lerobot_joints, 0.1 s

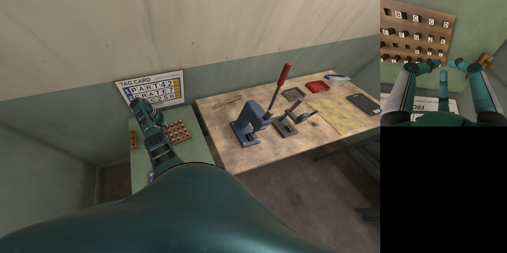R joints -37 45 49 -32 -107 -72, 508 275 125, -4 10 -99, -23 97 10, 20, tips 0 -18 152, 15 9 152, -16 9 153. Torso joints 813. Base. Camera 99 9 844, 53 7 -84, 12 -99 0
{"j1.pos": -37.4, "j2.pos": 45.0, "j3.pos": 48.7, "j4.pos": -32.1, "j5.pos": -106.8, "j6.pos": -72.4, "grip.pos": 13, "thumb_x.pos": 0.0, "thumb_y.pos": -18.1, "thumb_z.pos": 152.4, "index_x.pos": 15.5, "index_y.pos": 8.9, "index_z.pos": 152.4, "middle_x.pos": -15.9, "middle_y.pos": 9.2, "middle_z.pos": 153.1, "t1.pos": 812.6, "forward.pos": 0.0, "left.pos": 0.0, "turn_left.pos": 0.0}

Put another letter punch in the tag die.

{"j1.pos": -36.2, "j2.pos": 48.3, "j3.pos": 42.3, "j4.pos": -27.4, "j5.pos": -109.9, "j6.pos": -58.5, "grip.pos": 13, "thumb_x.pos": 0.0, "thumb_y.pos": -17.9, "thumb_z.pos": 152.3, "index_x.pos": 15.8, "index_y.pos": 9.2, "index_z.pos": 152.4, "middle_x.pos": -15.5, "middle_y.pos": 8.8, "middle_z.pos": 153.0, "t1.pos": 812.6, "forward.pos": 0.0, "left.pos": 0.0, "turn_left.pos": 0.0}
